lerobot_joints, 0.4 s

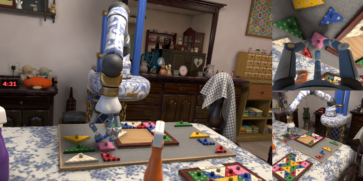R joints 21 57 3 77 -4 46 -108, 592 -185 59, 0 -1 -100, -2 100 -1, 36, tips 0 -26 147, 23 13 146, -22 13 147. Torso joints 470. Base. Camera 1343 -388 388, -91 36 -20, 35 93 10
{"j1.pos": 20.8, "j2.pos": 57.3, "j3.pos": 3.0, "j4.pos": 76.5, "j5.pos": -4.0, "j6.pos": 46.0, "j7.pos": -107.7, "grip.pos": 25, "thumb_x.pos": 0.0, "thumb_y.pos": -26.0, "thumb_z.pos": 146.7, "index_x.pos": 22.5, "index_y.pos": 13.3, "index_z.pos": 146.3, "middle_x.pos": -22.3, "middle_y.pos": 13.0, "middle_z.pos": 146.7, "t1.pos": 469.9, "forward.pos": 0.0, "left.pos": 0.0, "turn_left.pos": 0.0}

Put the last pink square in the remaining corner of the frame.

{"j1.pos": 20.6, "j2.pos": 59.0, "j3.pos": 2.9, "j4.pos": 76.8, "j5.pos": -4.1, "j6.pos": 43.9, "j7.pos": -107.3, "grip.pos": 14, "thumb_x.pos": 0.0, "thumb_y.pos": -16.0, "thumb_z.pos": 146.7, "index_x.pos": 14.5, "index_y.pos": 8.3, "index_z.pos": 146.3, "middle_x.pos": -13.3, "middle_y.pos": 8.0, "middle_z.pos": 146.7, "t1.pos": 469.9, "forward.pos": -0.1, "left.pos": 0.2, "turn_left.pos": 0.0}
